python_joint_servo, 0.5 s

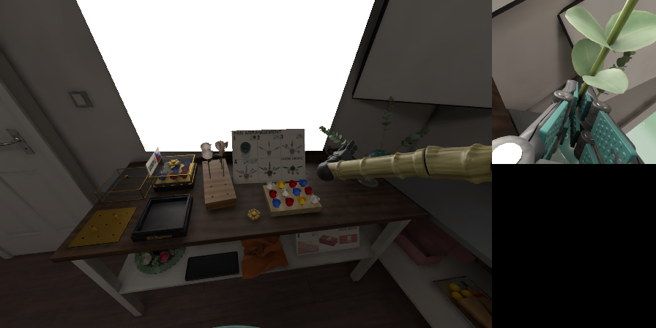R joints 114 36 40 94 6 93 -95, 963 -401 1007, 74 -63 23, -61 -47 64, 4. Torso joints 527. Base. Camera 138 13 1395, 82 13 -55, 16 -99 0
arm.servo_j([1.981, 0.621, 0.692, 1.649, 0.102, 1.630, -1.658])
arm.gripper.move(0.004)
torso.move(0.527)
base.move(0.000, 0.000, 0.000)

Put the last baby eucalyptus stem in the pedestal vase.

arm.servo_j([1.956, 0.619, 0.683, 1.576, 0.103, 1.656, -1.652])
arm.gripper.move(0.000)
torso.move(0.526)
